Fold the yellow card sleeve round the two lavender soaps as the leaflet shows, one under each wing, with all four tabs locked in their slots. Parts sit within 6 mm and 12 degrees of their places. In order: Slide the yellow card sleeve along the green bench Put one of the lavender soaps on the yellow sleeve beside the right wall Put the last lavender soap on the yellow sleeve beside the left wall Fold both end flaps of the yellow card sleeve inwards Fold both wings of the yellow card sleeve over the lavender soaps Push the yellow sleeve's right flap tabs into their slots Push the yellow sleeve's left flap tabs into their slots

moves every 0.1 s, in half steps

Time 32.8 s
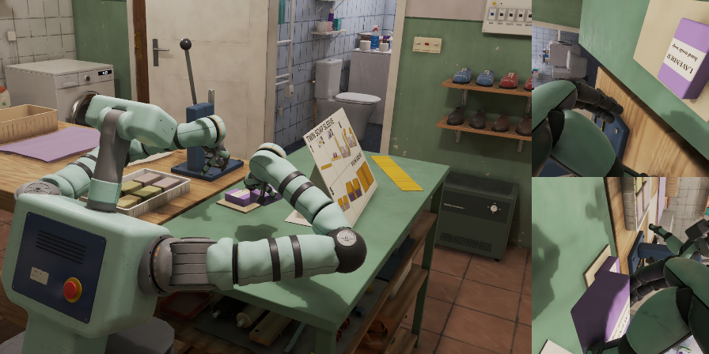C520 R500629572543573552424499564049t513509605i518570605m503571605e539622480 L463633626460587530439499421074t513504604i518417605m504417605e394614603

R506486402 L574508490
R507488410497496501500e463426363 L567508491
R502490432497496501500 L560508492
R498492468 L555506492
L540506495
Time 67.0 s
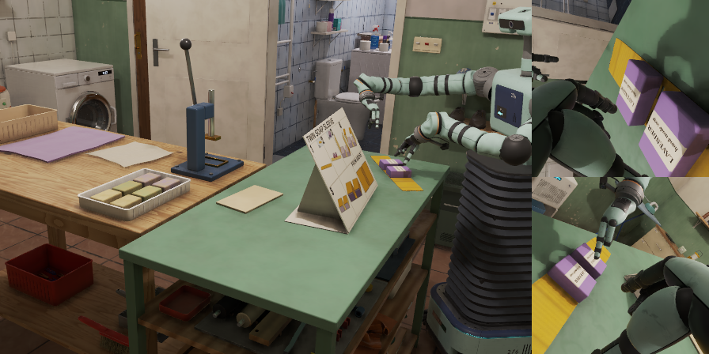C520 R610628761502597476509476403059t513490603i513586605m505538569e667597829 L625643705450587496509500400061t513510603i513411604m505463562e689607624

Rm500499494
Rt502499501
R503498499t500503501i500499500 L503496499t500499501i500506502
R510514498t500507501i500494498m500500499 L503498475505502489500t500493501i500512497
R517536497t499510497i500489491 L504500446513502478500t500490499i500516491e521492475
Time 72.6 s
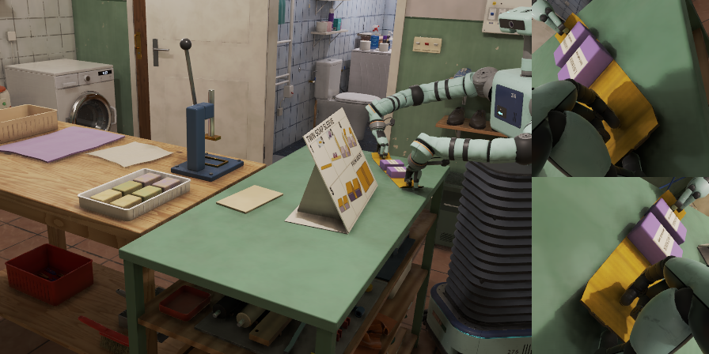C520 R620660757499600507510507401018t514517591i514558591m505537562e669607828 L629660672501600493510493401018t514483590i514442591m505463562e693605618

R505494476528500503500t501509497i502491497m500500497 L500494522472500497500t501495499m500500497
R505494476523500503500t501508498i501495499 L499496524473500496500t500496499i500504499
R505494476519500503500t500505499i500497501m500500497 L500498522477500497500i500501501m500500497
R504494478514500503500t500502500 L501498516485500499500t500498500
R505494480509500500500t500497501i498509502m500499503 Lt500499500i500499501m500500497
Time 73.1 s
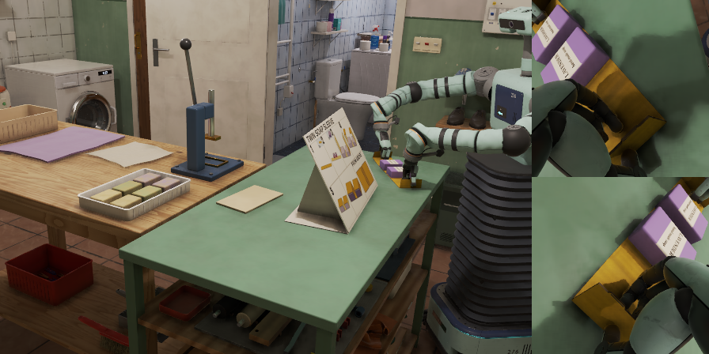C520 R621659752498597525509525404010t514521590i515551590m505537558e663602820 L628659676502597474509474404011t514479590i515448590m505463558e686600624

R504496488506500501500m500499503 L503496504500500500500t500501500m500500499
R503500495t500497500i499507501 L502496501502500501500i499498501m500500501
R504500497503500499500m500501502 Li499498501m500500502
Ri500503501 Lm500500503
R502498501
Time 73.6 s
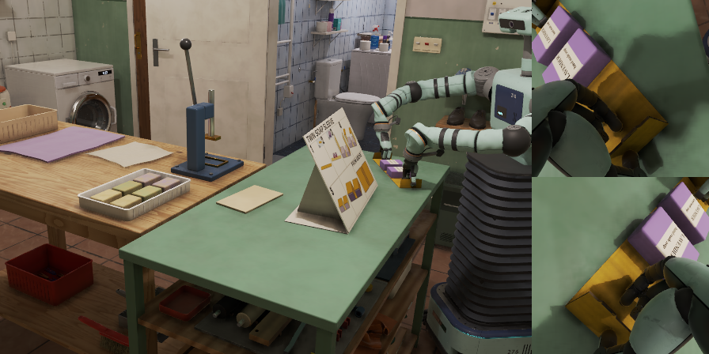C520 R621659750498596528509528404018t514517591i514558591m505537563e662601817 L628659676502597475510475404014t514481590i515446591m505463559e686600624

Rt500501500i499503502 Lm500500502
Ri499503502
Rt500502499
hold
Rt500502499i499504502
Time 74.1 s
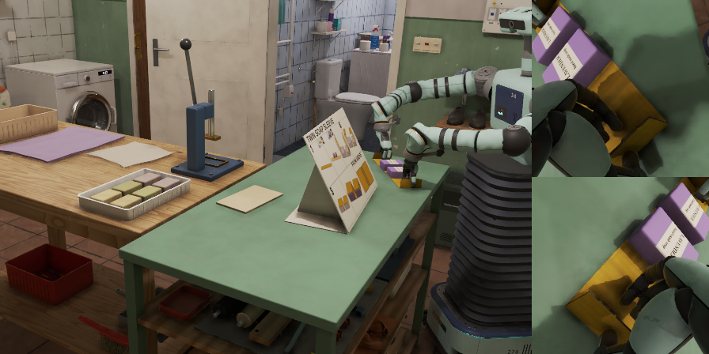C520 R621659751498596528509528404017t514518591i514559591m505537563e662601817 L628659676502597475510475404014t514481590i515446591m505463560e686600624

Rt500502499i499504501 Li500499501m500500501
hold
R502500501502500501500 L502496505
L500494513
Ri499504502 L500494513498500499500
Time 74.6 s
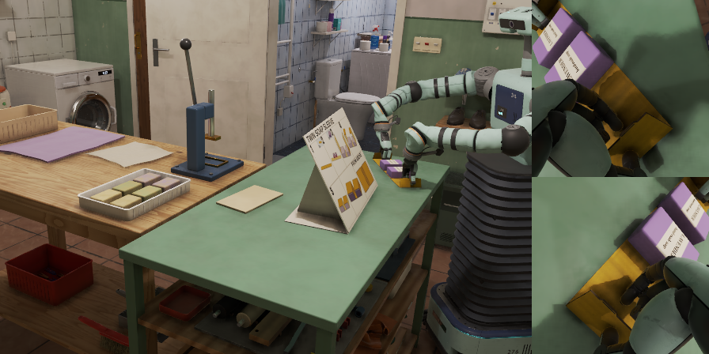C520 R621659751498596528509528404016t514519590i514559591m505537563e662601817 L628659678502597475509474404014t514481590i515445592m505464561e686600624

R502496501496500500500
Li500499500
Lt500499500i499495500m500500501
R502498501500500500500
Ri500501500
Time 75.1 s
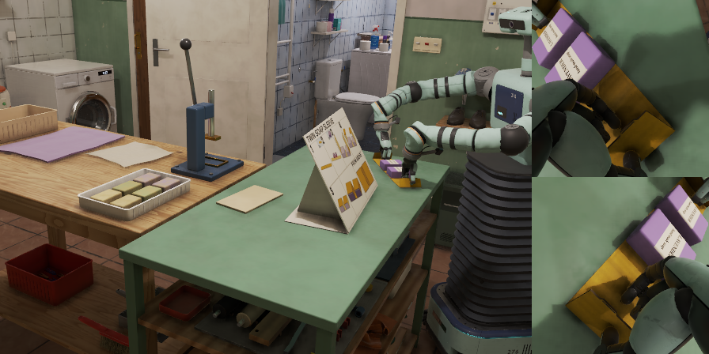C520 R621658751498597526509526404017t514519590i514561592m505537563e662601818 L628659678503597474509474404016t514481591i514441591m505464562e685600625

Li500498500
R503498499497500501500t499497500i499504500 L502498501502500501500t499501499i499496500
R504494497487500498500t500491500i499510499 L502494501513500502500t499507500i499490500
R504490497477500497500t498485504i499517504 L504490502523500503500t498513502i498483503
R502492501468500497500t498486505i499511505 L504492497531500504500t498514504i499489505
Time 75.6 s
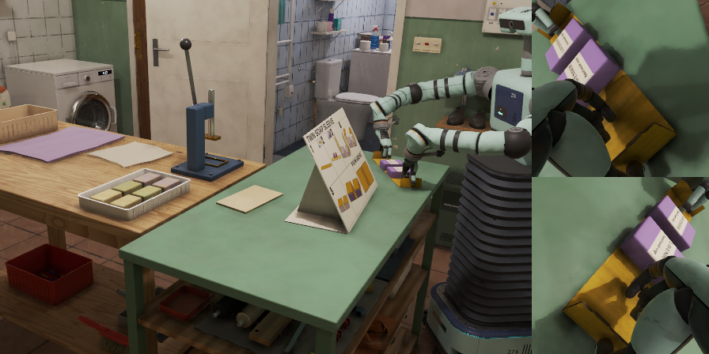C520 R621658750499599513510513401035t513508593i512575595m505537563e664603821 L628658679501599486510486401033t513491592i512428594m505464562e687602623

R501496507466500497500t499488504i500504504 L504496493536500504500t498513503
R501498503470500497500t500496503 L503500499530500503500t500505503
R503500495479500498500t500501501i500498500 L501500507521500502500t501500502
R503500490489500499500t500503501 L500498509t501497501i500500501
R503494490t500503500i500499500 L502494510
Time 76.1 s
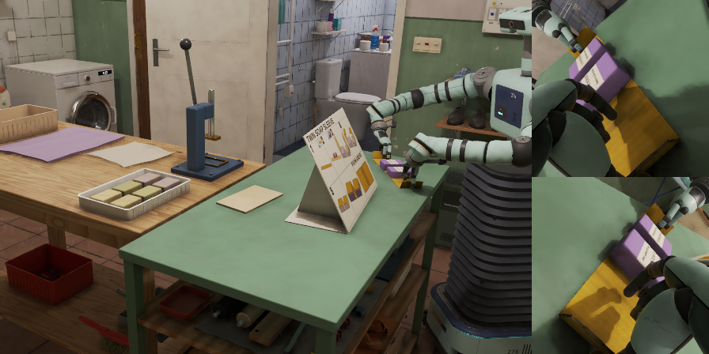C520 R621658748501600493510493401041t512503597i512575597m505537563e668610825 L628658680500600507510507401040t513497596i512425597m505464562e692608621

R504480491 L501480512t500498500
R505466489498500499500t500502500 L501466512502500501500t500498500
R504460487494500499500 L502460514506500501500
R504458482489500499500 L500458518511500501500t500498500
R504460478485500499500 L499460524515500501500
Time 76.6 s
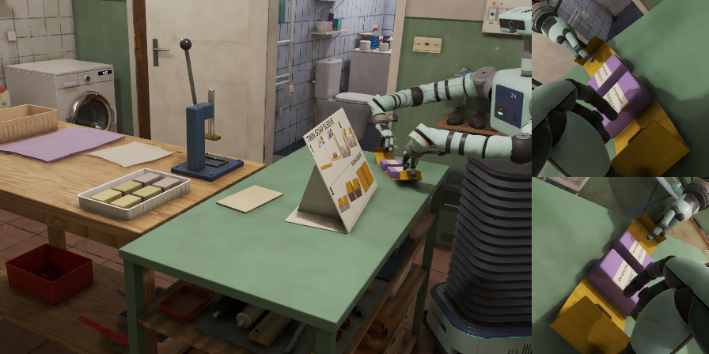C520 R622649744501599488510488401040t512503597i512575597m505537563e667607825 L627649684499599512510512401040t513497596i512425597m505464562e691605620

R503466475483500498500 L500464527517500502500
R504478482 L500478518
R503492495496500500500t500502499 L502494505504500502500t500498500
Rt501502499
hold
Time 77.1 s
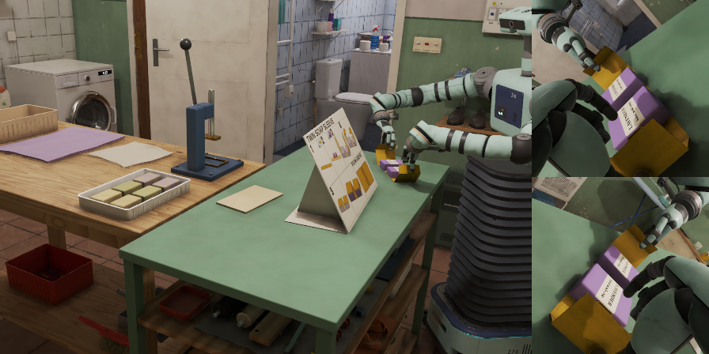C520 R622645741502598481510481402038t513505596i512575597m505537563e667608824 L627645687498598518509519402039t512496596i512425597m505464562e691605621

L501498503
hold
R501502507t500496506i500505507 L501502494503500499500t500503506i500495507
R500506522496500498500t500490509i500507509 L503508479504500500500t500509508i501492508
R498516530494500499500t501493508 L503516470506500501500t500506507i501494506
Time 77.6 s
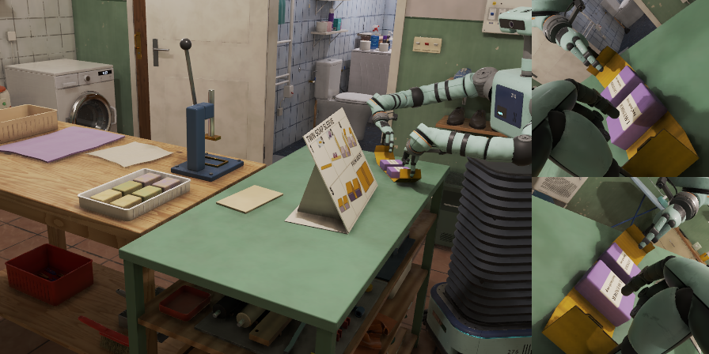C520 R622647744503598480510479403050t513497604i512582605m505537563e668608825 L627647684498598521509521403050t513503603i513417604m505464562e692606620

R498528530491500500500t501499503i501503501 L504528469506500501500t500500504i500497502
R500532522492502498500t500500501 L505532480506500501500t500499501
R503524504494502499500t499499500i500502500 L503526499506500501500t500501500
R504514488497500501500t499498499 L500514513t500503499
R504504478 L500502522502500501500
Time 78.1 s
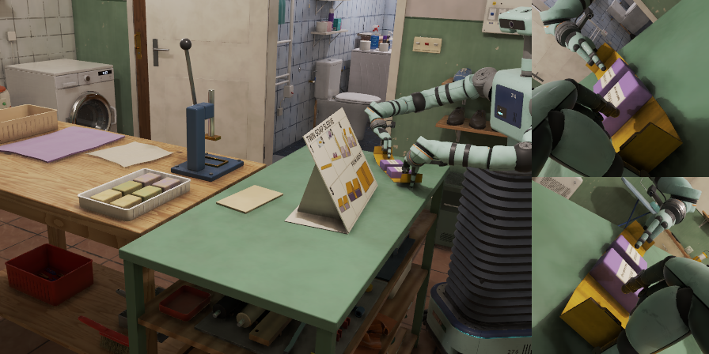C520 R621653746503597474509474404053t513495605i513585605m505537563e671614826 L627653683498597526509526404052t513505605i512416605m505464562e695612620

R504490478 L500490522
R505474480t500499500 L501476521
R505462480496500500500 L500460522504500500500
R503452479487500498500 L499450524513500502500e490486502
R504448473483500498500t500503501 L499448529517500502500t500496501
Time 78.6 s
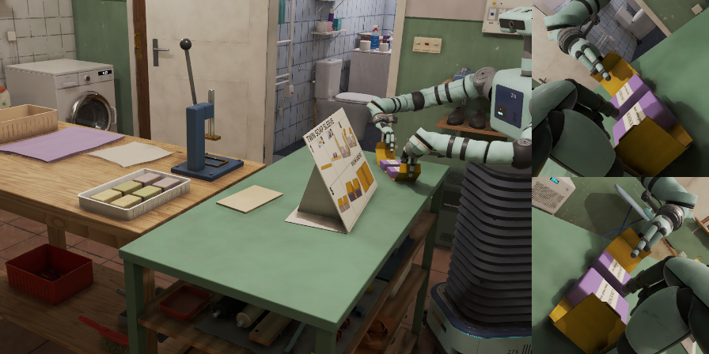C520 R622644740503595469509469405055t513493604i512584605m505537563e669612825 L627644689497595531509531406055t513507604i512416605m505464562e693609621

R506450470481500497500t500503501 L500450531517500502500
R506456465481500497500 L498456535519500503500
R506462461480500499500 L498462541519500503500
R505474467485500499500t500502500 L498474535515500501500
R504488487e495498491 L501486516
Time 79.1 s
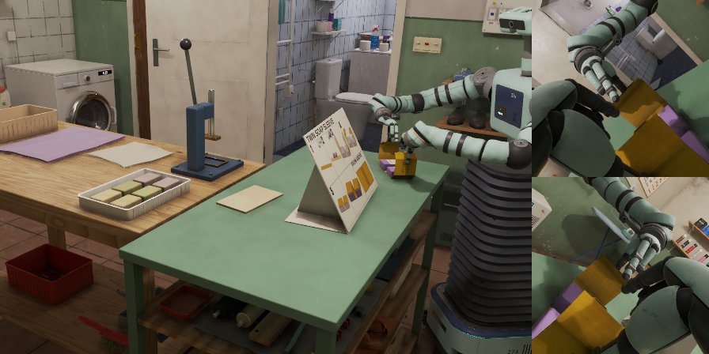C520 R623635730505589455509455411052t513495605i512584605m505537563e668614821 L626635698496589545509545411053t513505605i512416605m505464562e691611623

R504494497
hold
hold
R502498501t501500500
hold
R502498501t500499500 L502498501
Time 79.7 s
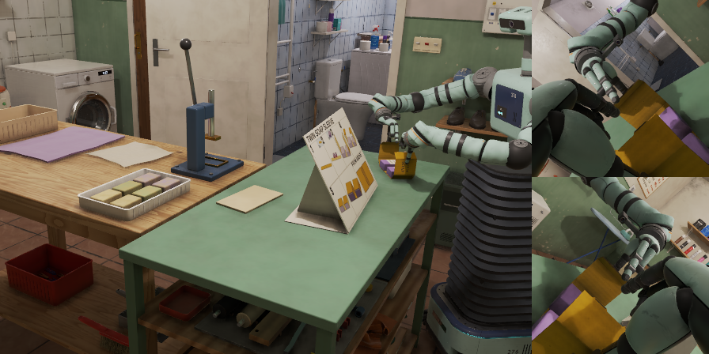C520 R623635730505589455508455411052t513495605i512584605m505537563e668613821 L626635698496589545509545411053t513505605i512416605m505464562e691611624

R502498501
hold
hold
R499496524506500501500 L505496480493500501500
R497492547513500502500 L508492457487500500500
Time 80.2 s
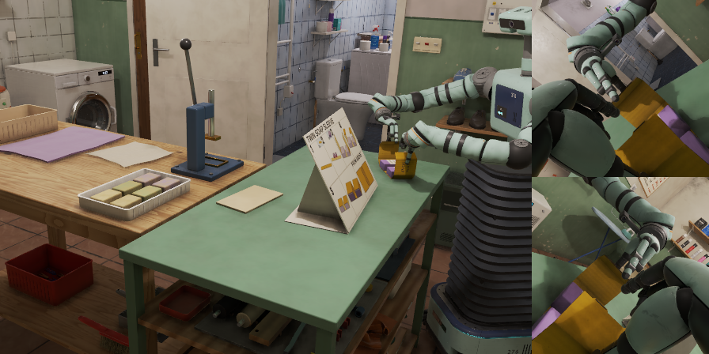C520 R623635732504590457509456410054t513494604i512584605m505537563e668612822 L626635697496590543509543410052t513505605i512416605m505464562e691610623

R498490555514500503500 L508490448485500499500t500500501
R498492559517500502500 L508492444486500497500t500501500
R493496577515500501500 L510496425487500498500
R491502596511500501500 L512502403489500499500
R492516601506500501500 L514518400492500498500
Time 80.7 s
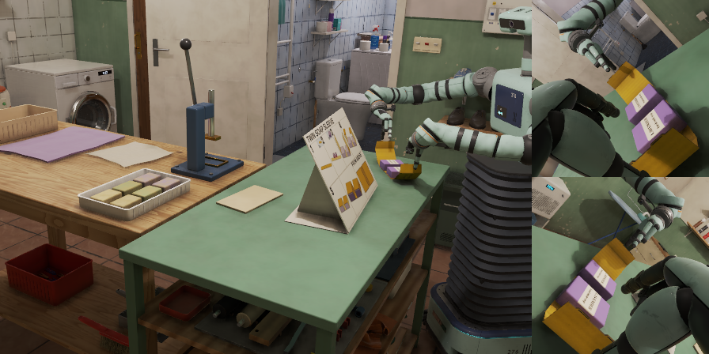C520 R621635753503595469509469405053t513494605i512584605m505537563e672606833 L628635676497595532509532406053t513506605i512416605m505464562e697604615

R492532597506500501500 L511532405492500498500e520494481
R495550578511498501500 L509548422487502498500
R495560555515498501500 L507560445485500499500
R497562530513500500500 L504564473486500497500
R503558504511500501500 L502558496489500499500
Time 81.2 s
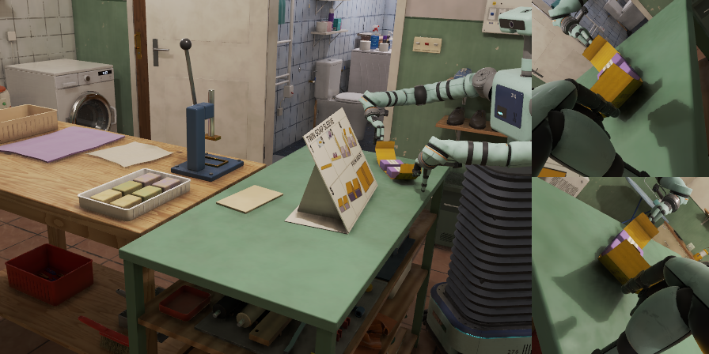C520 R619649771502598478510478403053t513494605i512584605m505537563e677609837 L630649658498598522509522403053t513506605i512416605m505464562e701606612

R506534479e492512485 L501534521496500500500
R506508461497500501500e488506483 L501508538502500501500
R507496454489500499500e490512479 L498494548508500502500
R509490451485502499500 L497490552514500503500
R508488448483502498500 L497490552519500503500
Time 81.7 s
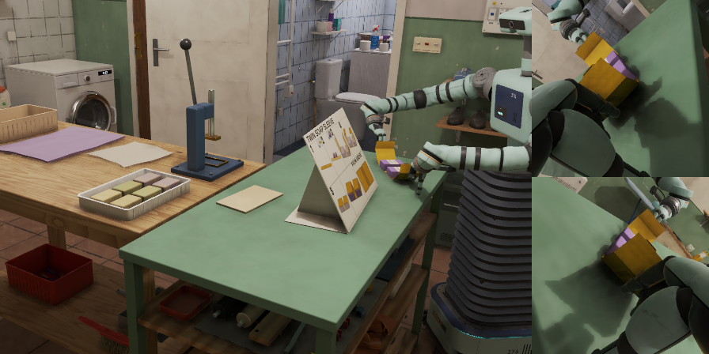C520 R620653761503596474509474404053t513494605i512584605m505537563e675613833 L629653668498597526509526404053t513506605i512416605m505464562e699610616

R509490446481500497500 L496490554517500502500
R509492446479500498500 L498494546504500500500
R507494450479500498500 L497498537494500499500
R507490450476500499500 L500496527491500500500
R507484450472500497500 L501496516i501499499
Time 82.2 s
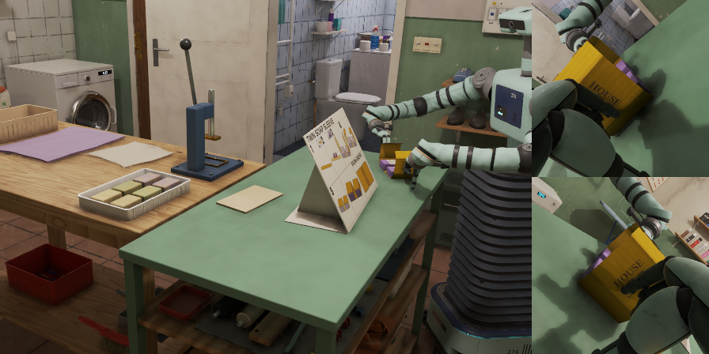C520 R621651746505589455509455411053t513494605i512584606m505537563e675620827 L628653679498596528509528405053t513506605i512417606m505464562e696612619

R508476448470500497500 L502496510497500501500i501498499
R508474444472500497500 L501496507
R509478442480500499500 L502496505502500501500i500495498
R509482442 L503498504504500500500i500494498
R509492455513500502500i501501499 Li500494497
